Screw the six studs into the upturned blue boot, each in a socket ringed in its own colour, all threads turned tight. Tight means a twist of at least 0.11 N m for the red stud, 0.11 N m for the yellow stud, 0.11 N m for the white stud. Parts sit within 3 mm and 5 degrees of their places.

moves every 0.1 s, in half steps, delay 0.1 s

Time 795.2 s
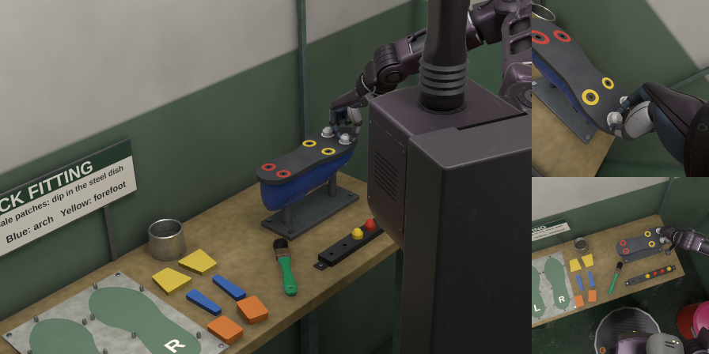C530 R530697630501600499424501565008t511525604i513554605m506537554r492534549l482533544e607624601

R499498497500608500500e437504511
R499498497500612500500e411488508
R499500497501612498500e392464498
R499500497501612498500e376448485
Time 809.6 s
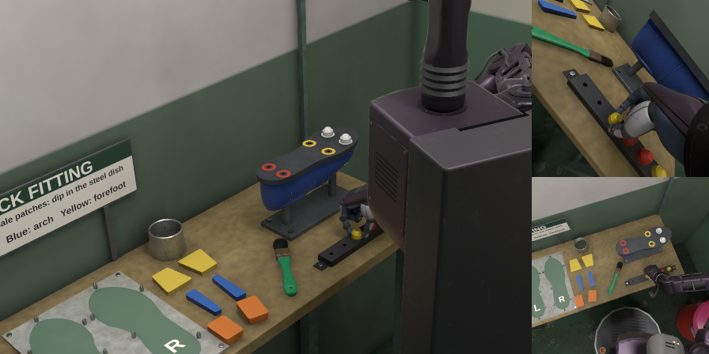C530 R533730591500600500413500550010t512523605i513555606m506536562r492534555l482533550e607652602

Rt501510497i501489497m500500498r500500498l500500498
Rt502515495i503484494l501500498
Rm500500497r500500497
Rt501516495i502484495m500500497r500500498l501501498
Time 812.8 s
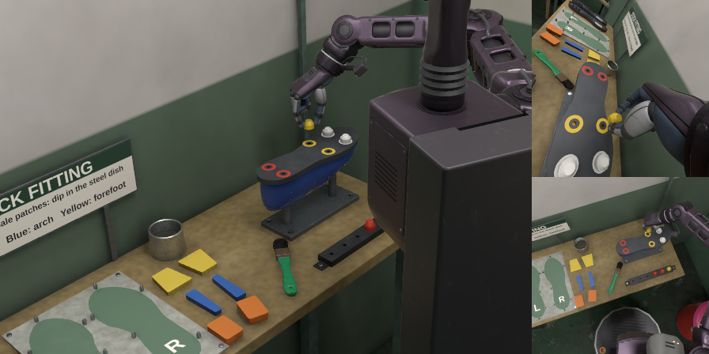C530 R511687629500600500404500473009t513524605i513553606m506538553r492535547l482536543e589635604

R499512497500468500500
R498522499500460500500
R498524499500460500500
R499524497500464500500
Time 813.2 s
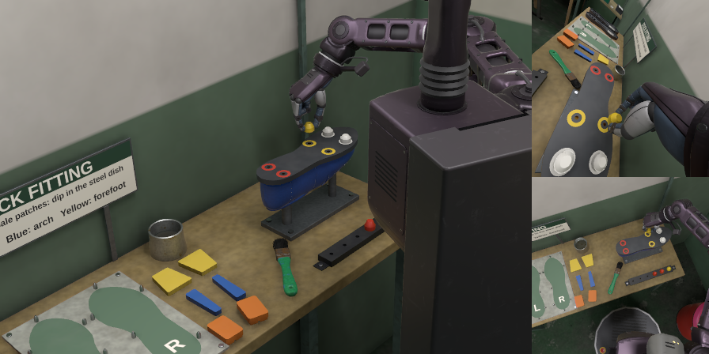C530 R511690629500600500410500457009t513524605i513553606m506538553r492535547l482536543e584639604

R498520495500470500500
R498514495501482498500
R499510497
R501506498
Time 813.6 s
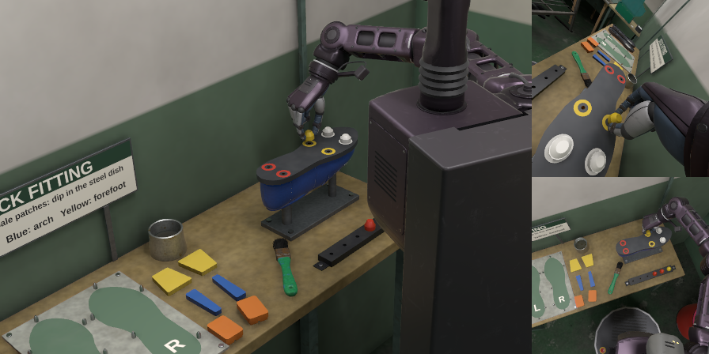C530 R511694629500600500421500439009t513524605i513553606m506538553r492535547l482536543e577643603

R501504498t500516495r499501500
R499504497
R498504499
R497506496
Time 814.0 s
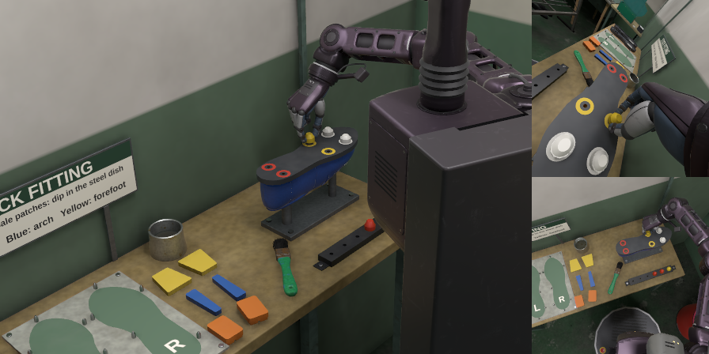C530 R511695629501600500421501439009t512524605i513553606m506538553r491536547l482536543e577644603

R499504497
R499502497
hold
hold
R498502499500512500500t502515495e515492501
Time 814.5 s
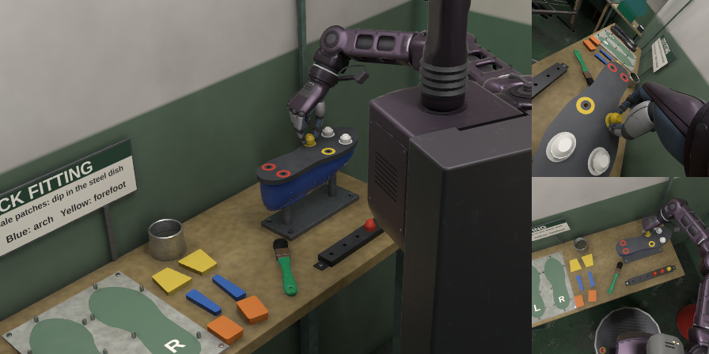C530 R511696629501600500421501439009t512524605i513553606m506538553r491536547l481536543e577644603

R500502500500530500500t502514496i502486496
R501502498502554501500
R501502498502576501500
R501502498500588500500t502513496i501487495e562452502
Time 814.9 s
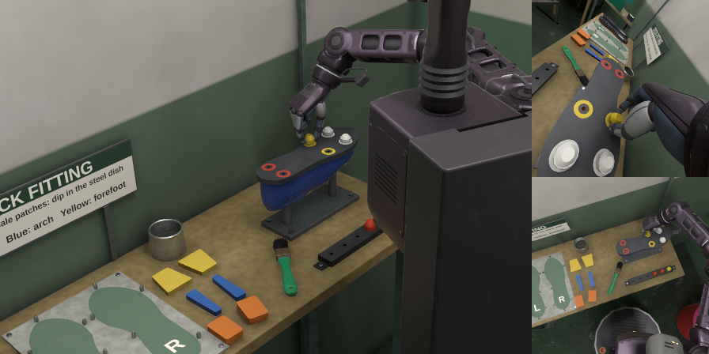C530 R511696629501600500411501455009t512524604i513553606m506538553r491536547l481536543e583642604

R500502500500590500500
R498502499500584500500
R499502497501578503500
R499502497501570503500
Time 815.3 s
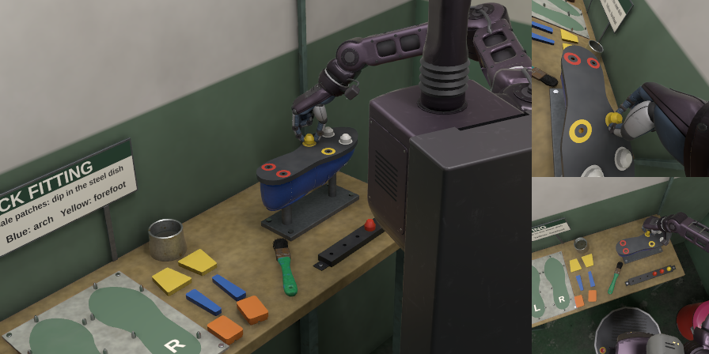C530 R511696629501600501402501519009t513524604i513553605m506538553r491536547l481536543e591626603

R502502496500564500500e463434484
R500502496498564499500e483480494
R499502497498580499500e499526506
R501500498499598502500
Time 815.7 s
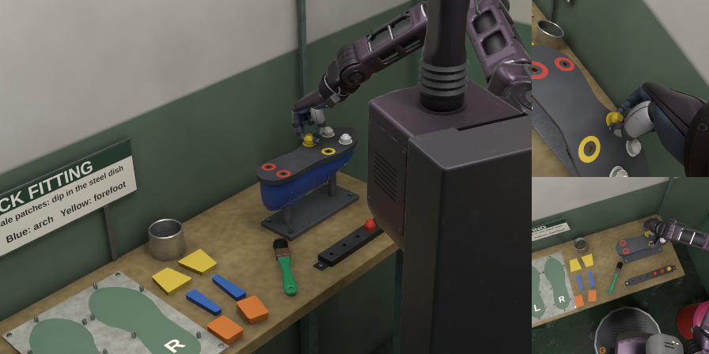C530 R511696629501600500420501560008t512525604i513554605m506538553r491536547l481536543e587620602

R500500500502610501500
R499500497502614501500e428506493
R499500497501614498500e411500485
R499502497501614498500e402496476
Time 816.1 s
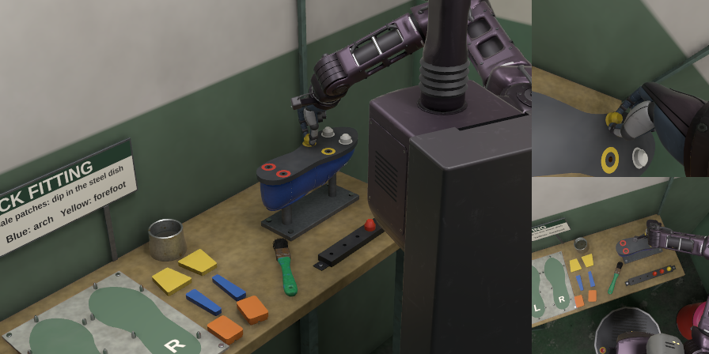C530 R511696629500600500482500598009t513524604i513554605m506538553r491536547l481536543e575622601

R499502497501606498500e398490467
R499500497500592500500t500508498i501491498e410490465
R499500497500570500500t500502500i500498500e436496471
R499500497500540500500t500499500i500502500
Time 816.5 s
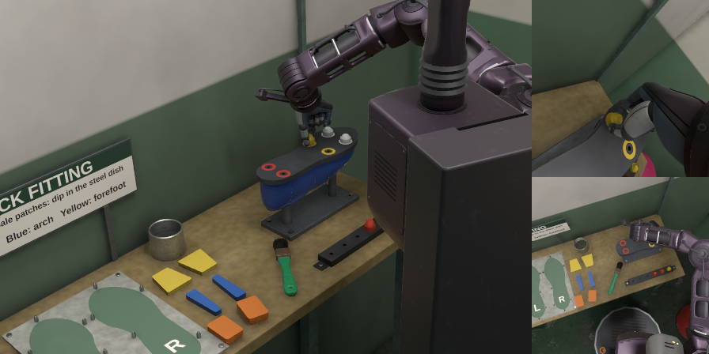C530 R511696629500600500543500590009t513524604i513553605m506538553r491536547l481536543e560621596

R499500497500504500500t501496500i500503500
R500502496500472500500t501495500i500506500m500500501r500500501l500500501
R499500497500438500500t501495500i500506500m500499504r500499504l500499503
R501498498500414500500t500497500i500503500m500498506r500499503l501498504e567482522
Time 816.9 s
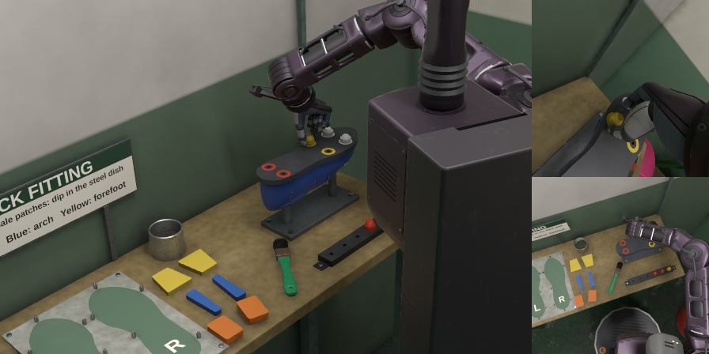C530 R511697629500600500551500586015t513520604i513558606m506538553r491536547l481536543e558621595

R502498496500398500500t500499500m500499506r500499505l500499503e599510535
R501498498500390500500m499500505r500500503l501499504
R501500498500388500500r500500503
R499498497500388500500l501499502
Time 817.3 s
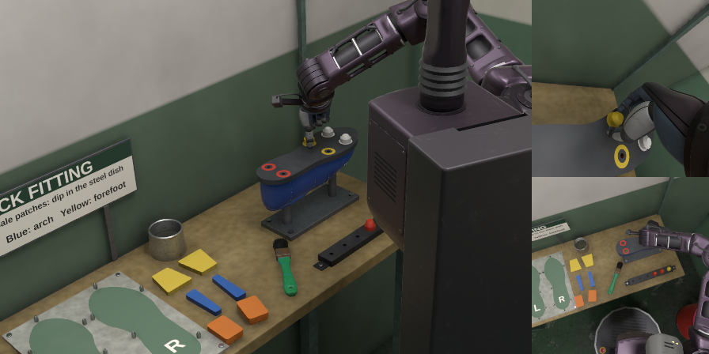C530 R511697629501600500488500599018t513518604i513561605m506536560r491535552l482534547e574621601

R497498496500392500500m500500501r500500501e571514510
R499498497499400502500r500500501l500500501
R498498499499414502500l500500501e536514504
R498498499499424502500r500499501
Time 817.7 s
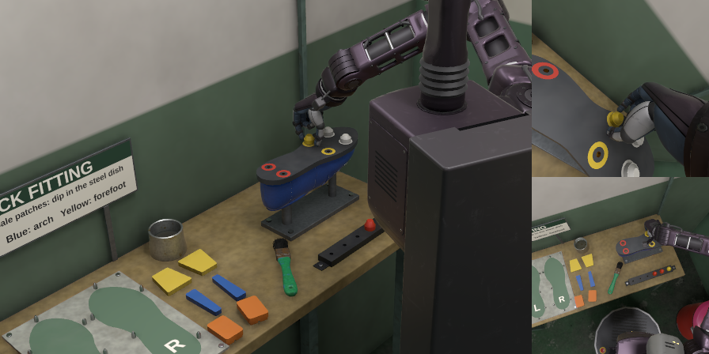C530 R511697629501600500424501565018t513518604i513561606m505536562r491535554l482533549e588622603

R497498501500428500500e529562510
R498500499500426500500
R501500498500418500500
R499500497502412501500
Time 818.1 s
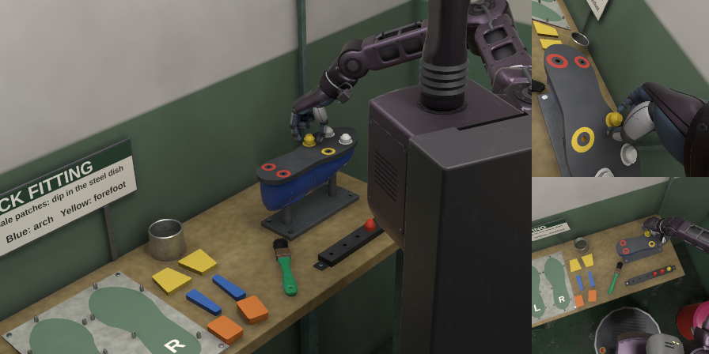C530 R511697629501600500401501512018t513518604i513561606m505536562r491534555l482533550e593636604

R497498496502408501500
R497500496500410500500t500503500i500496500e428532498
R498500495500426500500t500505500i500494500
R497498496502448501500i500494500
